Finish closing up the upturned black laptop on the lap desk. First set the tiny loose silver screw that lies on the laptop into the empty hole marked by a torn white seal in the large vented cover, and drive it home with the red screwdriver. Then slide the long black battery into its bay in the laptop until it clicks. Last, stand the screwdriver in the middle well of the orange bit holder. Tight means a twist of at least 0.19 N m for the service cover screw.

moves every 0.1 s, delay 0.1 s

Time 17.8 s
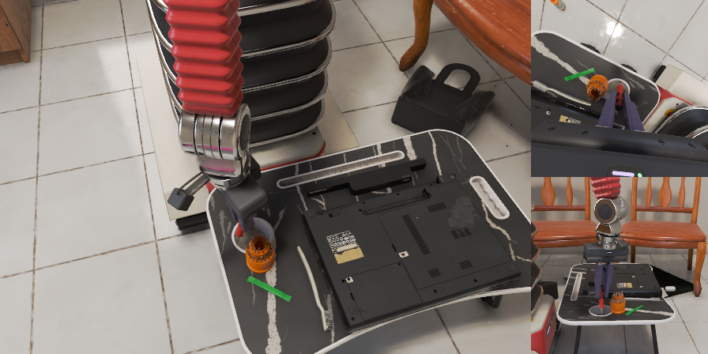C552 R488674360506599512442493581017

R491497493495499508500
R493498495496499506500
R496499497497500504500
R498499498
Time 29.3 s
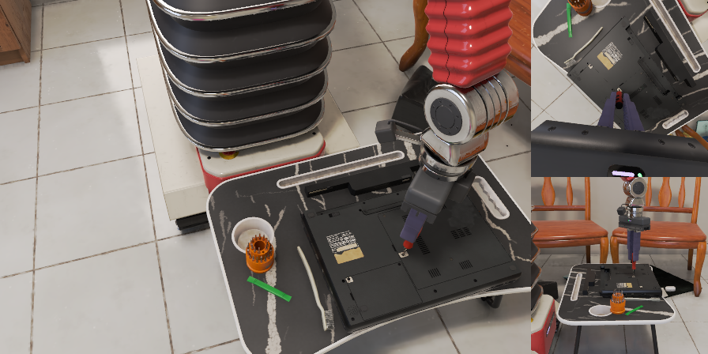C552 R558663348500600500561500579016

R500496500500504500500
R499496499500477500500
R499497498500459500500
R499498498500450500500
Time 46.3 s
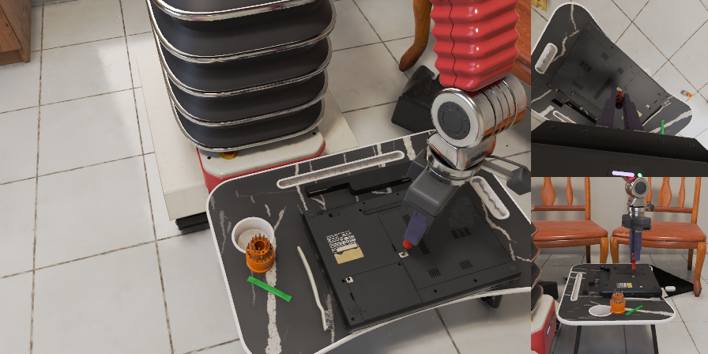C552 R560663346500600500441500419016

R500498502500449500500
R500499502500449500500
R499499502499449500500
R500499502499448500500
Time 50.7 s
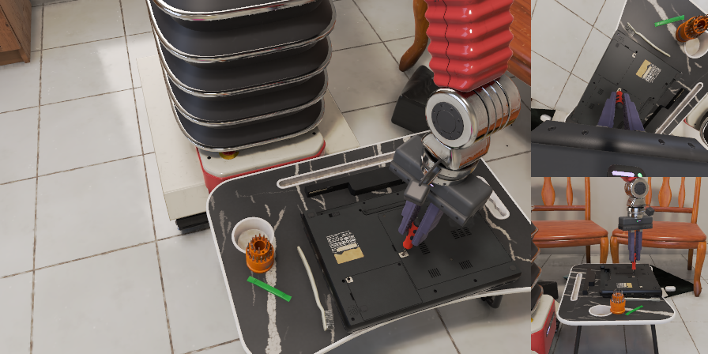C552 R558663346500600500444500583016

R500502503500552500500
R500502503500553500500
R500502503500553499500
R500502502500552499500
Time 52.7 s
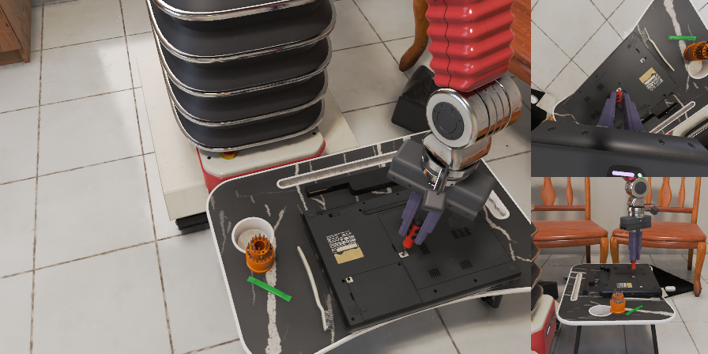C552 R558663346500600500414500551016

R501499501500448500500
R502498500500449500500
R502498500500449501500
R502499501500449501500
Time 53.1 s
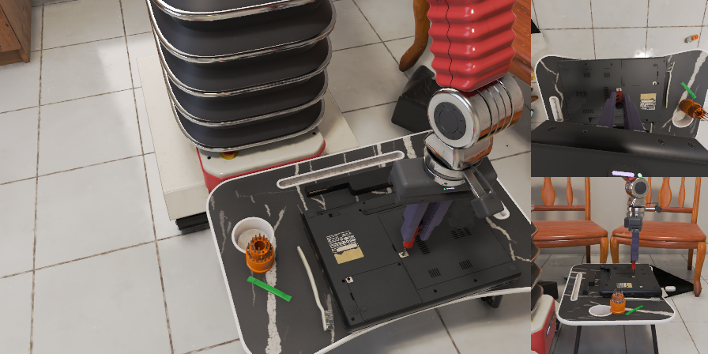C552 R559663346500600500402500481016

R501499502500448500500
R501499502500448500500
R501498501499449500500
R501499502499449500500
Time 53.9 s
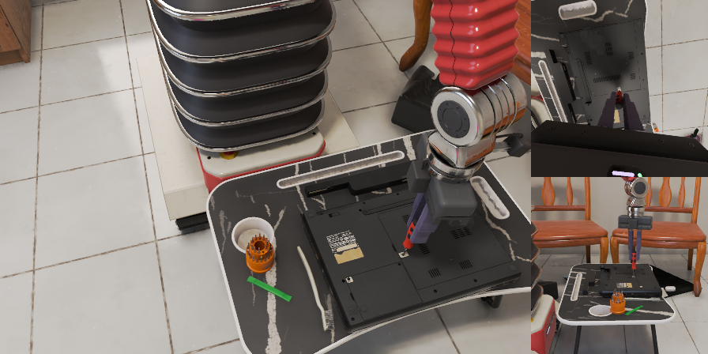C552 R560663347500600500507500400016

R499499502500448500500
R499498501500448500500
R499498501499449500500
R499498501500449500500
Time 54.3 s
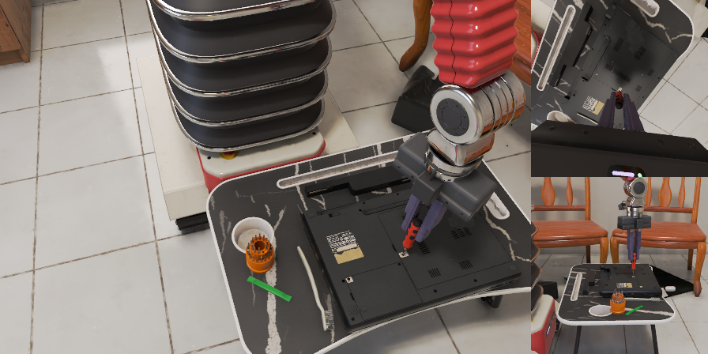C552 R559663348500600500572500430016

R498499501500448500500
R498499501500448500500
R498499501500449500500
R498498500500461500500
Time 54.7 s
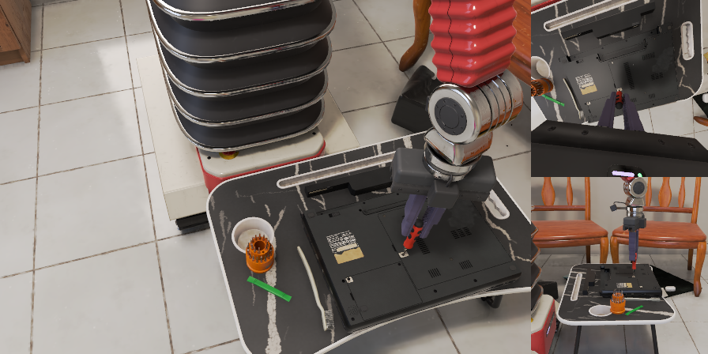C552 R559663348500600500600500495016

R499498500500481500500
R500499500500495500500
R500499500
hold
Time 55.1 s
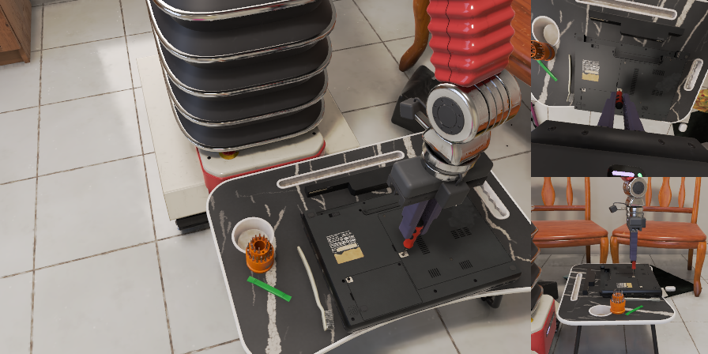C552 R559663348500600500595500530016

hold
R500502500
R500504500500504500500
R501503501500522500500
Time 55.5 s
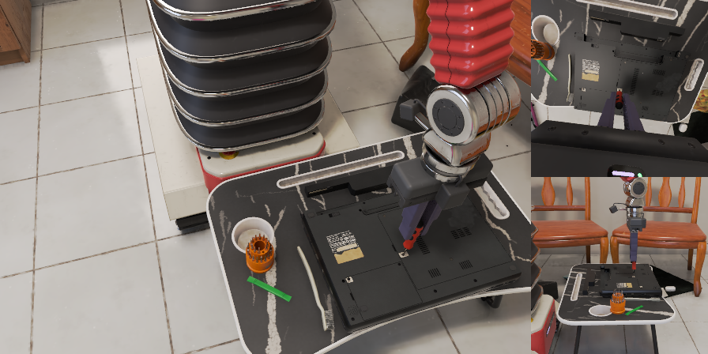C552 R559663348500600500596500530016

R501503501500540500500
R501503501500550500500
R501503501500552499500
R501503501500552499500
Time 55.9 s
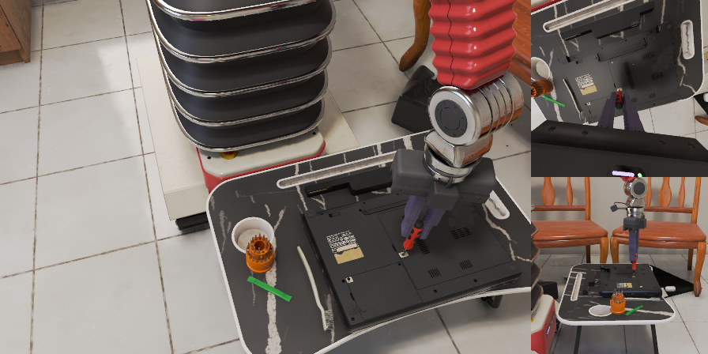C552 R559664348500600500597500476016

R501503500500552500500
R501503500500552500500
R501503500500552500500
R501503500500552499500
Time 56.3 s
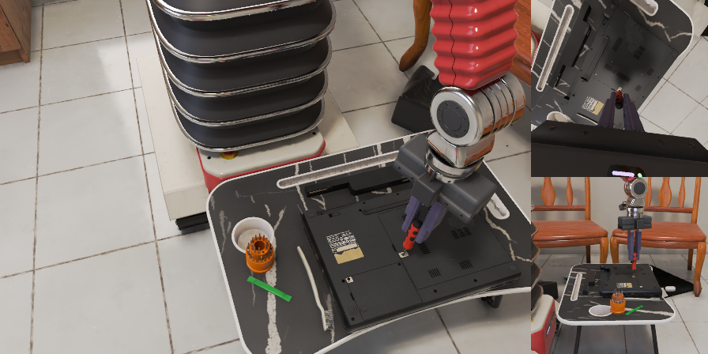C552 R560664347500600500557500418016

R500503499500552499500
R500503499500552499500
R500503499500552499500
R499503500500552499500
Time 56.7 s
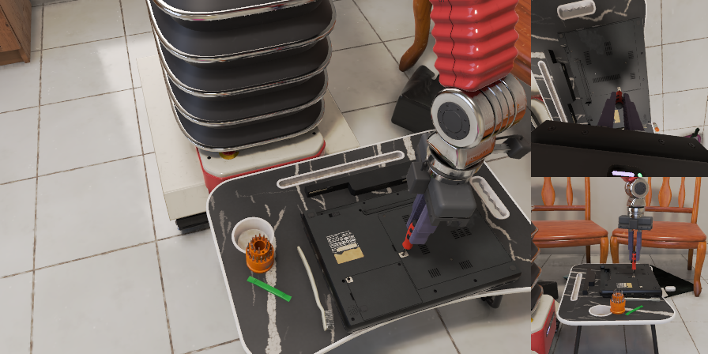C552 R560664347500600500488500401016

R499503500500553499500
R499503500500553499500
R499503500500552500500
R499503500500552500500
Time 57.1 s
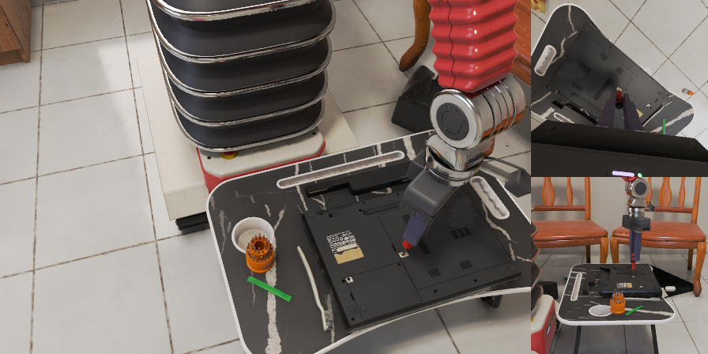C552 R559664346500600500425500434016

R498503500500552499500
R498503500500552499500
R498503501500552499500
R498503501500552500500
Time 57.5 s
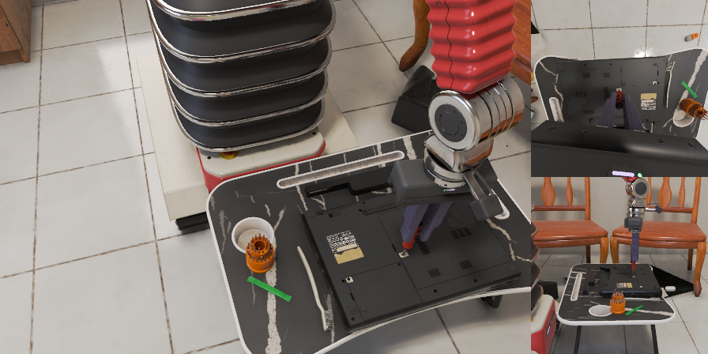C552 R559664346500600500400500500016

R498503502499552499500
R498503502499552499500
R498503502500552500500
R499503502500552500500
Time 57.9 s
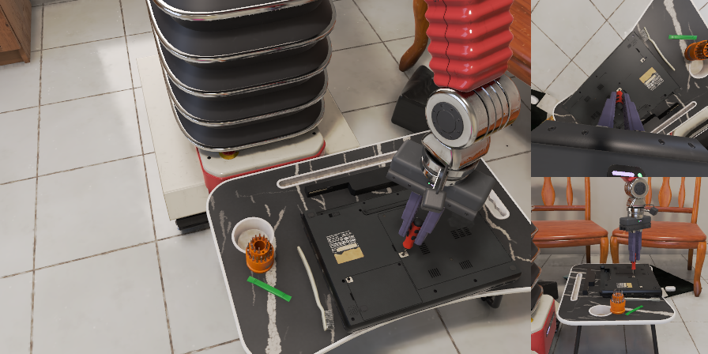C552 R558664346500600500425500566016

R499503502500552499500
R499503503500552499500
R499503502500553499500
R500503503500553500500
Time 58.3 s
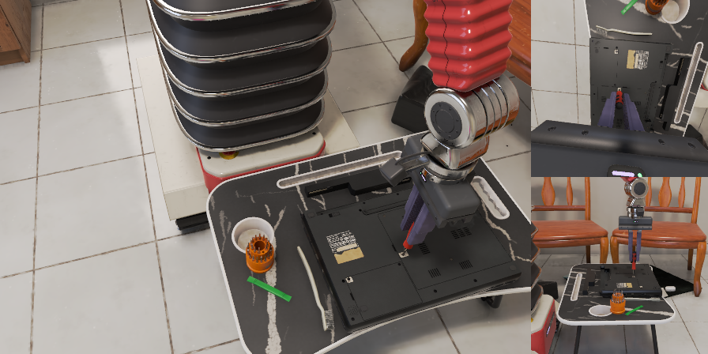C552 R558664347500600500487500599016

R500503503500552500500
R500503502500552500500
R500503502500550499500
R500501502500534499500
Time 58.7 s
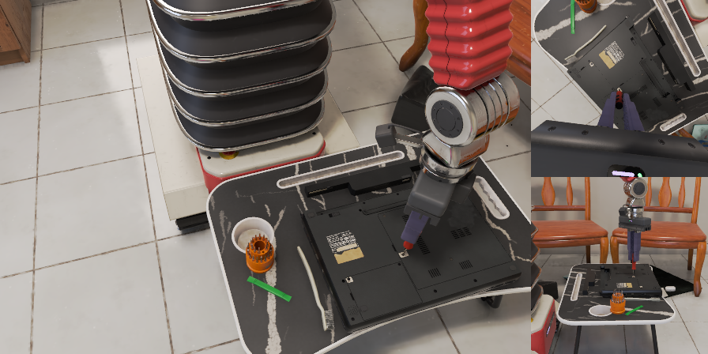C552 R558664347500600500556500583016

R500498501500512500500
R500498500500485500500
R500498499500463500500
R499498499500452500500
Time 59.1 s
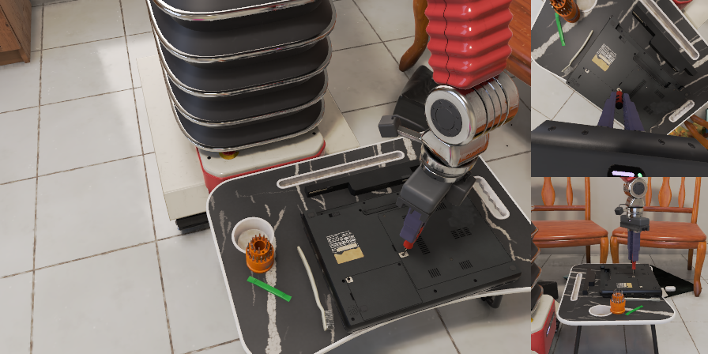C552 R558663347500600500561500580016

R499498498500449500500
R499498498499449500500
R500498499499448500500
R500498499500448501500
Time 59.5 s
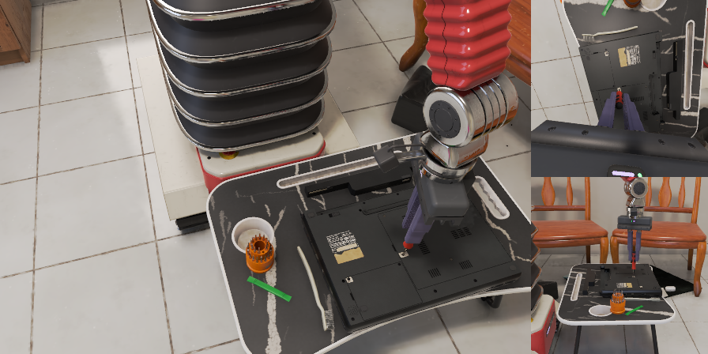C552 R558663347500600500494500600016

R501499498500449501500
R501499498500449500500
R501498499500449500500
R501498499500448500500
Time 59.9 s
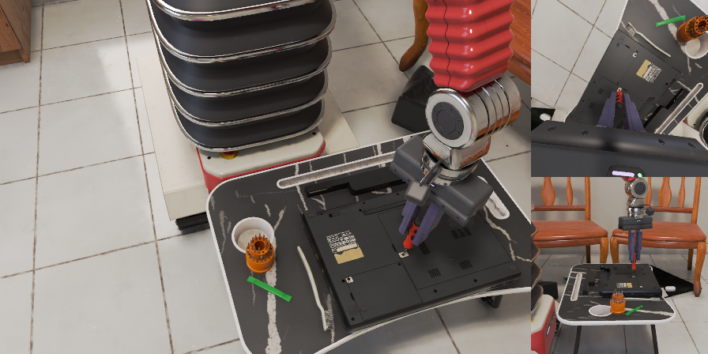C552 R558663346500600500429500571016

R501499499500448500500
R501499500500449500500
R501499501499449500500
R502498501499448500500
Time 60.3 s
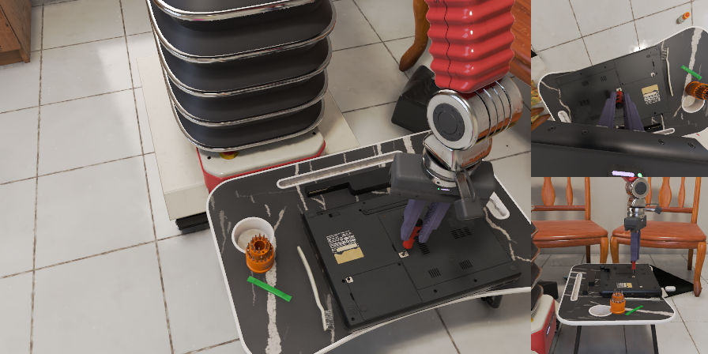C552 R559663346500600500400500506016

R502499500500448501500
R502499500500449501500
R501499501500449500500
R501498502500448500500
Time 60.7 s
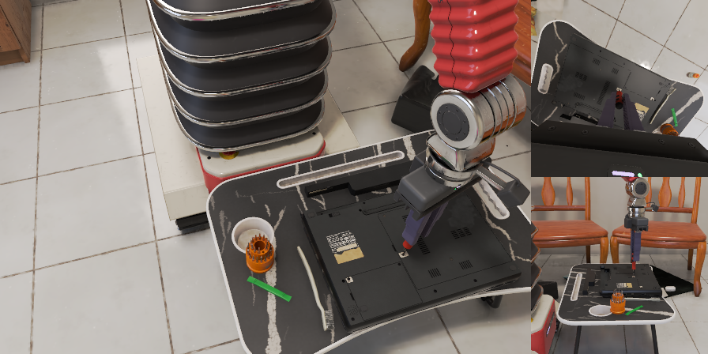C552 R559663346500600500421500438016

R501498502499448500500
R501499502499449500500
R500499502500449500500
R500499502500448501500
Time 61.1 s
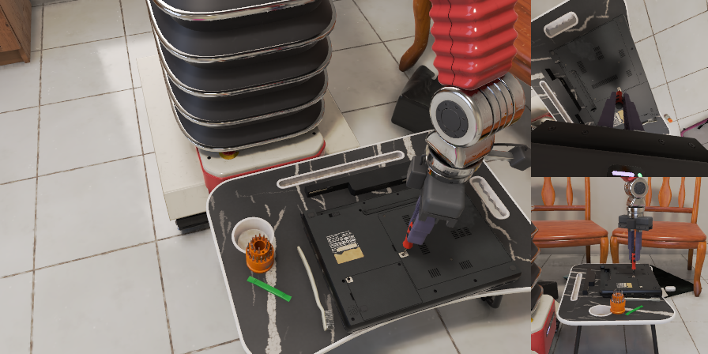C552 R560663347500600500482500402016

R500498502500448500500
R500498502499449500500
R499498501499449500500
R499499501500448500500
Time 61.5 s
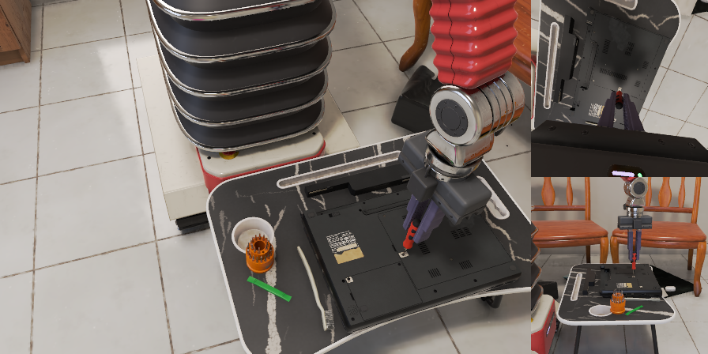C552 R560663347500600500551499414016

R499499501500448500500
R499499501500449500500
R498498501499449500500
R498498500500449500500
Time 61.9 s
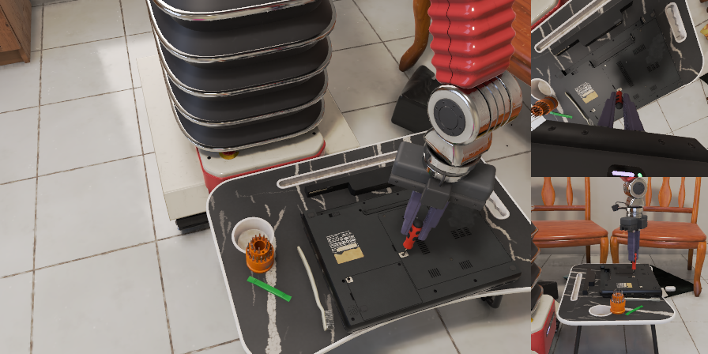C552 R559663348500600500595500470016

R498498500500449500500
R499499500500463500500
R499499501499482500500
hold
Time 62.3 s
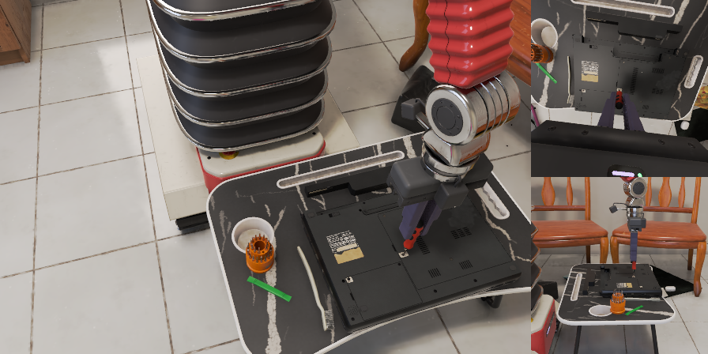C552 R559663348501600500596500529016

hold
hold
R501501499501500501500
R501503499501503501500
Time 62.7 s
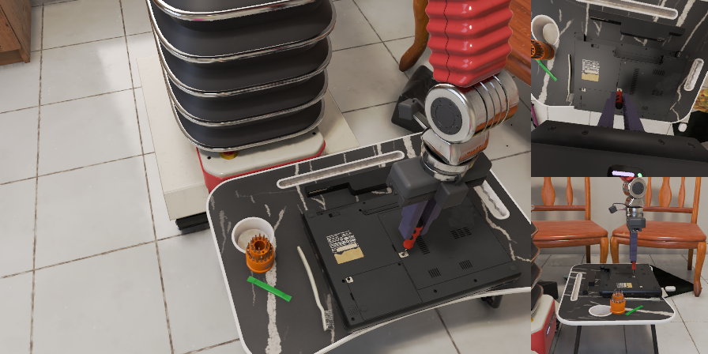C552 R558663348500600500595500530016

R501503500500520500500
R501504501499538499500
R501504501499549500500
R501504501500552500500
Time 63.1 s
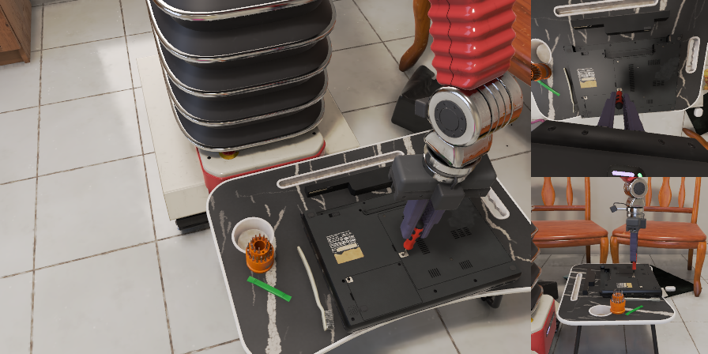C552 R559664347500600500600500496016

R501505500500552500500
R501505500500552499500
R501505500499552499500
R500505501499552499500
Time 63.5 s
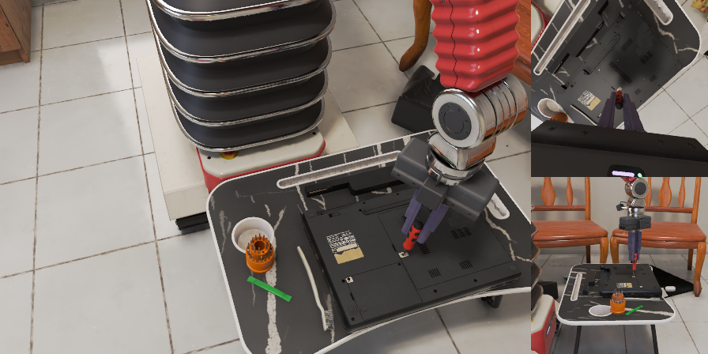C552 R560664347499600501573501431016

R500505500500552500500
R500505500500548499500
R500506501500542499500
R499506501500538499500
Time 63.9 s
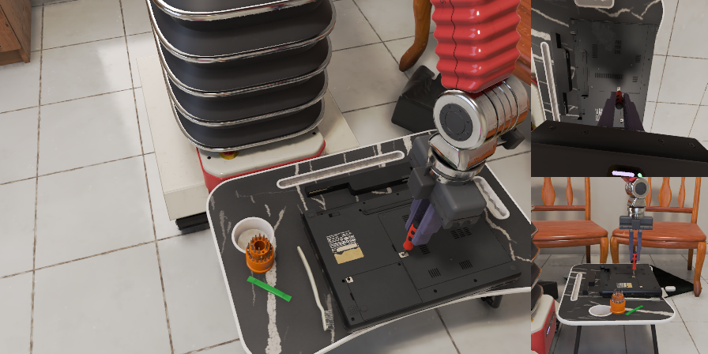C552 R560664346500600500513500401016

R499506501500537500500
R499506501500537500500
R499506501500537500500
R498506501500537499500
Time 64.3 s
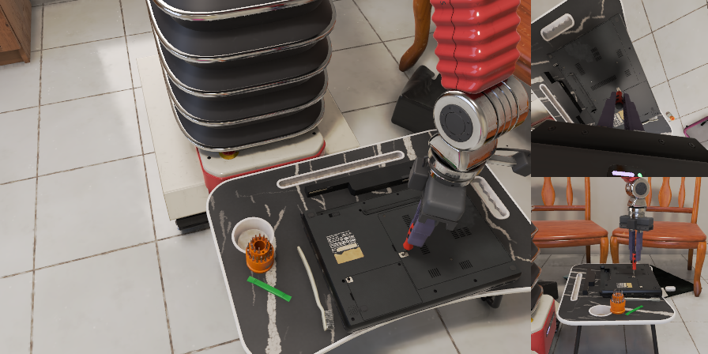C552 R560664346499600500463500407017

R498506501500538499500
R498506501500538500500
R498506502500537500500
R497506502500537500500
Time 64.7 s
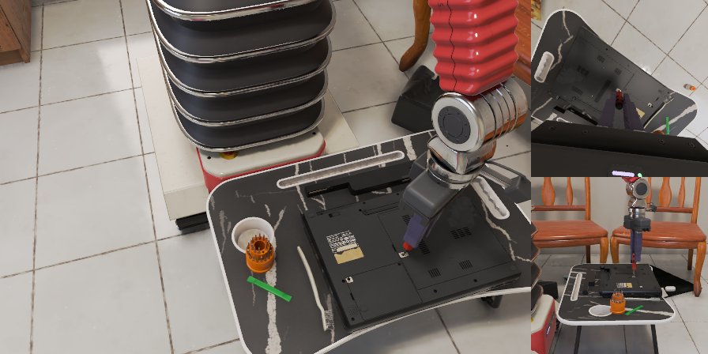C552 R560664345500600500422500437016

R497506502500538500500
R497506502500538500500
R498506503500537500500
R498506503500537500500
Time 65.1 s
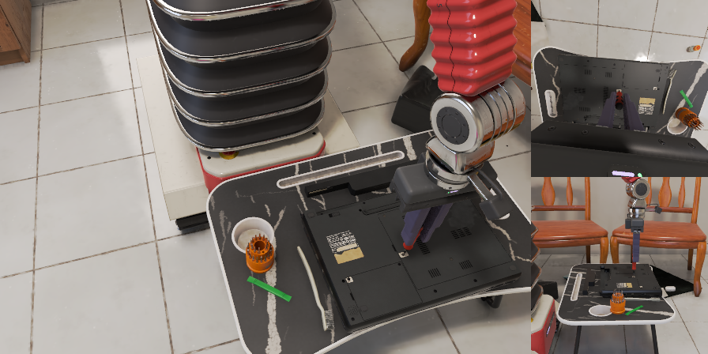C552 R559664345500600500401500484017

R498506503500537499500
R497506503500538499500
R497506503500537499500
R498507503501535500500
